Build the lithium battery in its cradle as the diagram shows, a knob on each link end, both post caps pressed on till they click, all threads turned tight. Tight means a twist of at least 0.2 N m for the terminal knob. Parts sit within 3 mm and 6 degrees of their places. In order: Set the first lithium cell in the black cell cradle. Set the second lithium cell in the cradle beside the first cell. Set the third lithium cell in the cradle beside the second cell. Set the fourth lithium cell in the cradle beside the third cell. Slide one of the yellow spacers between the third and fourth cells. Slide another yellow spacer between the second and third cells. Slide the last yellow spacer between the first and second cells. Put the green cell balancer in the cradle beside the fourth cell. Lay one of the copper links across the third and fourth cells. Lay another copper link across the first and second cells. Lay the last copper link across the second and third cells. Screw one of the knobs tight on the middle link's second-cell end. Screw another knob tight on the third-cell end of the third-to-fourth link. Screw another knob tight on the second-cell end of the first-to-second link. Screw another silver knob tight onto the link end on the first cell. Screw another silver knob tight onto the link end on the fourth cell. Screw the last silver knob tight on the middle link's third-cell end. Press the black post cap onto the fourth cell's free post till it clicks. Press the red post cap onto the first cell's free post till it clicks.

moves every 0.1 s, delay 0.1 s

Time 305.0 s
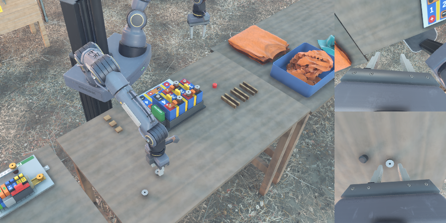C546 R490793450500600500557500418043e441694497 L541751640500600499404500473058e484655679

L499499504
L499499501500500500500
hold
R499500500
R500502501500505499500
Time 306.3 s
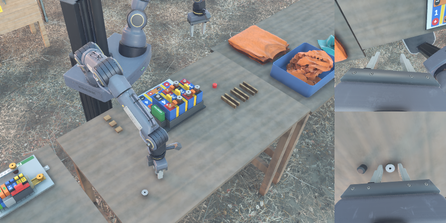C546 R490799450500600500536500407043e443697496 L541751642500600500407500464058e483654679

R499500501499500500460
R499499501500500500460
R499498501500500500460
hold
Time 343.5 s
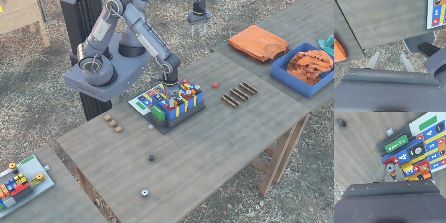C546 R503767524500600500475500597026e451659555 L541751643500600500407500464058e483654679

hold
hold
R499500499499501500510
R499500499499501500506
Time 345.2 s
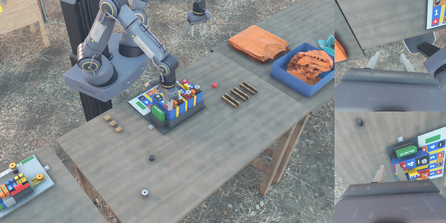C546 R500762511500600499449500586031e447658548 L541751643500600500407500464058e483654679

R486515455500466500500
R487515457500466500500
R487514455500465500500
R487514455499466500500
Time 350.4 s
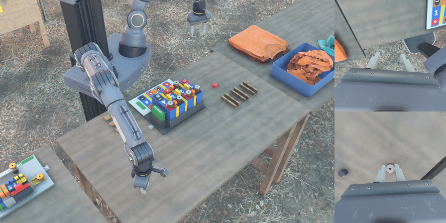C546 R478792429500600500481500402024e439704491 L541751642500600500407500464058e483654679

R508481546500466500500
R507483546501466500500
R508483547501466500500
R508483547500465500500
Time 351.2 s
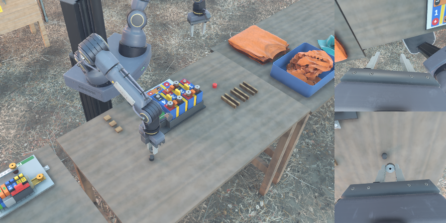C546 R485778467500600499571499430024e431676506 L541751643500600500407500464058e483654679

R508483547500466500500
R508484547500465500500
R507484547500465500500
R507484546501466500500
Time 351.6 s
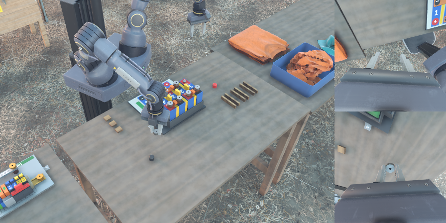C546 R488771486500600499596500473024e428669512 L541751643500600500407500464058e483654679

R507483545500467500500
R508484546500466500500
R508484547500465501500
R507484546501466501500
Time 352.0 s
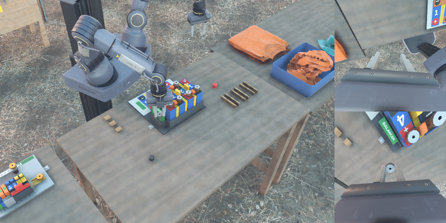C546 R492764506500600499597500523024e426664516 L541751643500600500407500464058e483654679

R507483546501466500500
R507483547501465500500
R507484546500466500500
R508484547500465500500
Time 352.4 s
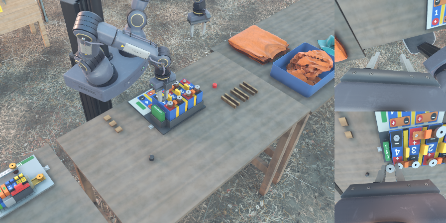C546 R495757525500600500574500567024e426662520 L541751643500600500407500464058e483654679

R507487545500467500500
R507498543501468500500
R506511538501472500500
R503519524501482500500
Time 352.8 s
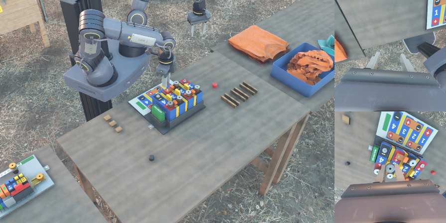C546 R499753544500600499533501594024e431662522 L541751643500600500407500464058e483654679

R501521511500492500500
R499514502
hold
hold
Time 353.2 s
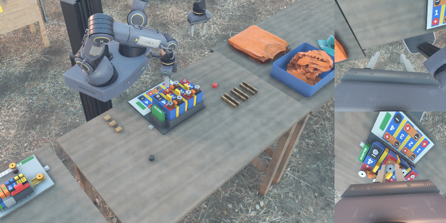C546 R500761550499600500517501599024e438665521 L542751643500600500407500464058e483654679

hold
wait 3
R499499499
hold
hold
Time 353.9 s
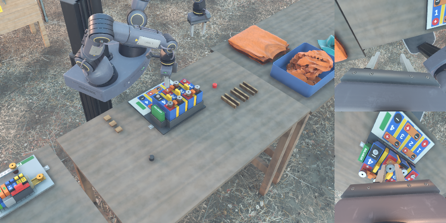C546 R500761550499600500517501599024e438665521 L541751643500600500407500464058e483654679

R498500500
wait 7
R499499500
hold
hold
R499505500500500499500
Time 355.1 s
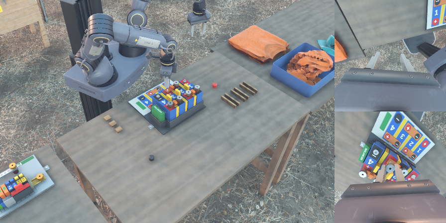C546 R500761550499600500517501599024e437665521 L541751643500600500407500464058e483654679

R499509501
R498509501
R499507500
R499505500
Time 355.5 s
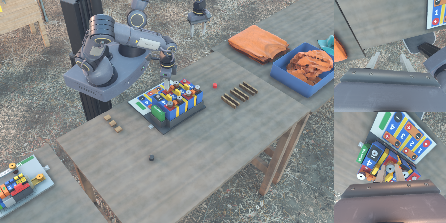C546 R500764550500600500517500599024e439666520 L541751643500600500407500464058e483654679

R499505500
R498504500
R498504500
R499502500
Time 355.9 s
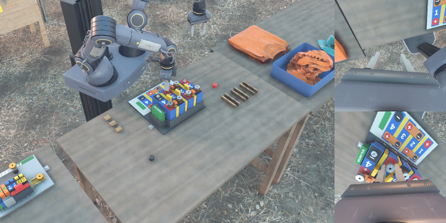C546 R500766550500600500517500599024e440667520 L541751643500600500407500464058e483654679

hold
hold
R499501500501523500500
R499501500501546500500
R499500500500557500500
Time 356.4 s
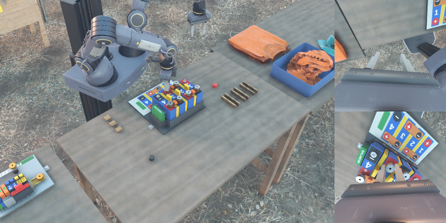C546 R500767550500600500528500596024e440667521 L541751643500600500407500464058e483654679

R499500500500559500500
R499500499500559500500
R499500499500558500500
R499500499500557500500
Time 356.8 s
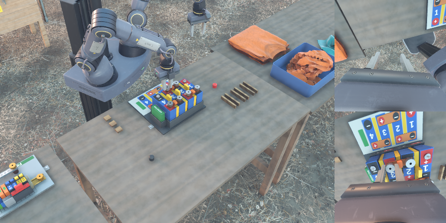C546 R500767550500600500590500543024e440663527 L541751643500600500407500464058e483654679

R499500499500557500500
R499500499500557500500
R498500499500558500500
R498500499500558500500
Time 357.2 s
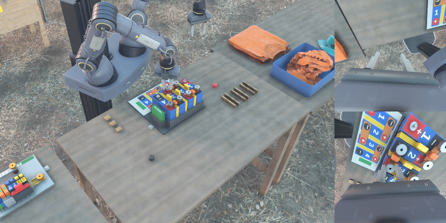C546 R500767550500600500593500463024e440660533 L541751643500600500407500464058e483654679

R498500499500558500500
R498500499500557500500
R498500499501557500500
R498500499501559500500
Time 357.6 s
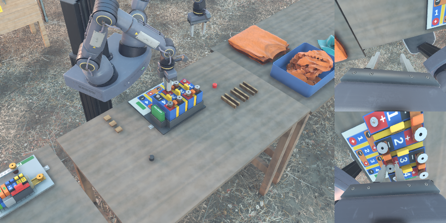C546 R500767550500600500535500406024e441658539 L542751643500600500407500464058e483654679

R498500500500558500500
R498500500500557501500
R498500500501557500500
R498500500501559500500
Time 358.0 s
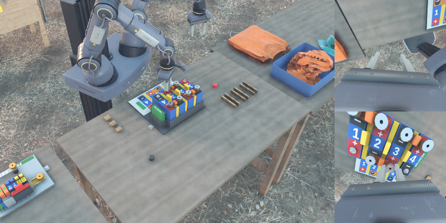C546 R500767550500600500454500411024e441656546 L541751643500600500407500464058e483654679

R498500500501558500500
R498500500501558500500
R498500500500557500500
R498500500500557500500
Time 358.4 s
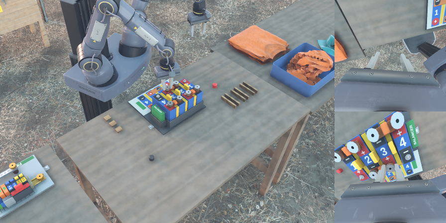C546 R500767550500600500403500476024e442655553 L541751643500600500407500464058e483654679

R499500500501556500500
R499499500501547500500
R499500500500534500510
R499500500500518500508
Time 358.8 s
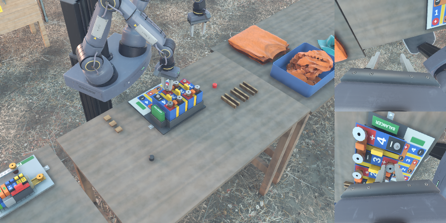C546 R500767550500600500414500551024e444654561 L541751643500600500407500464058e483654679

hold
hold
hold
hold
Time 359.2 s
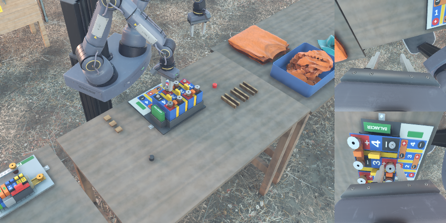C546 R500767550500600500423500564032e444654563 L541751643500600500407500464058e483654679

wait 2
R499499499500493500500
R499499499500482500500
R499499500500466500500
R499499500500453500500
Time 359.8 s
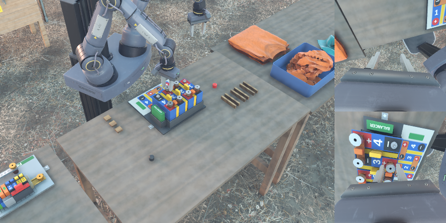C546 R500767550500600500416500554032e444654562 L541751643500600500407500464058e483654679

R499499500500445499500
R499500500500444499500
R498500500500444500500
R499500500499445500500
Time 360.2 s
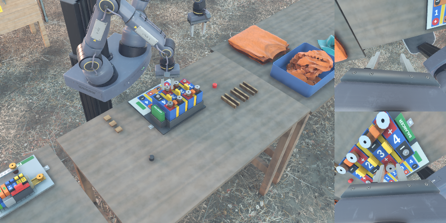C546 R500767550501600500402501482032e443655554 L541751643500600500407500464058e483654679

R499499500500444500500
R498499500500445500500
R499499499500444500500
R499500500500443500500
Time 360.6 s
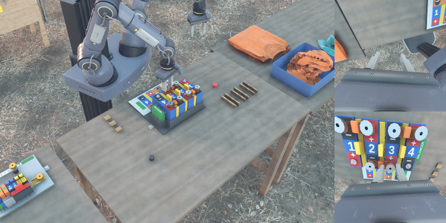C546 R500767550500600500444500417032e442656546 L541751643500600500407500464058e483654679

R499500500500444500500
R498500500500443499500
R499499500500444499500
R499499500499444500500
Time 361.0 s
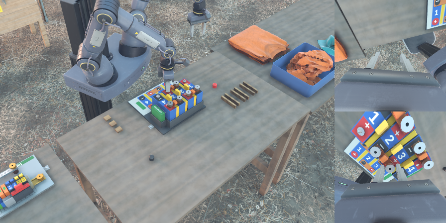C546 R500767550500600500522500402032e441658539 L541751643500600500407500464058e483654679

R499499500499444500500
R499500500500445500500
R499500500500444500500
R499500500500443500500
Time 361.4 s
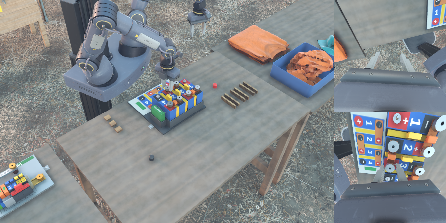C546 R500767550500600500586500449032e441660533 L541751643500600500407500464058e483654679

R498500500500444500500
R499499500500445499500
R499499500500444499500
R499500500500444500500
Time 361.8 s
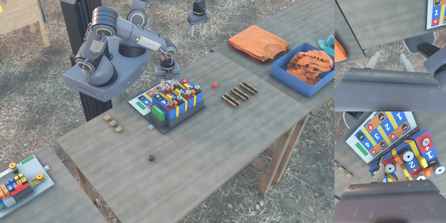C546 R500767550500600500596500528032e440663527 L541751643500600500407500464058e483654679

R498500500500444500500
R499499500500446500500
R499499500500456499500
R499500500500467499500
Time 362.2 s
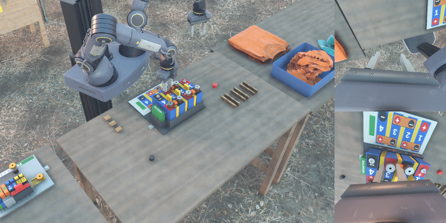C546 R500767550500600500546500589032e440666521 L541751643500600500407500464058e483654679

R498500501500481500500
hold
hold
R499499500500500500468
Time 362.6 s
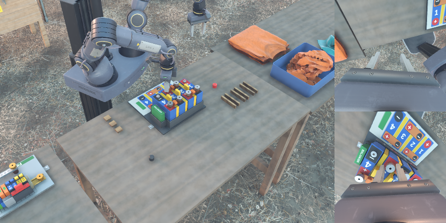C546 R500767550500600500517500599032e440668519 L541751643500600500407500464058e483654679

hold
hold
hold
hold
hold
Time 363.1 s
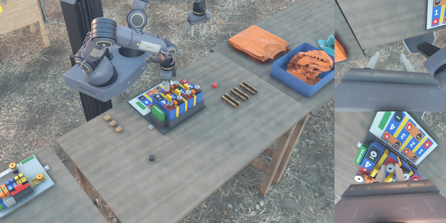C546 R500767550500600500516500599026e440668519 L541751643500600500407500464058e483654679

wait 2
R499500500500524500500
R499500500500547500500
R499500500500558500500
R499500500500558500500
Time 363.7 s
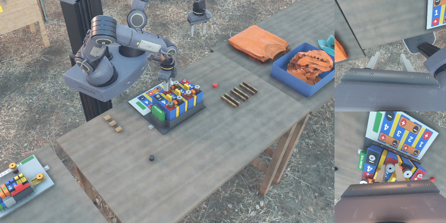C546 R500767550500600500547500588026e440666521 L541751643500600500407500464058e483654679

R499500500500559500500
R499500500500559500500
R499500500500557500500
R499500500500557500500
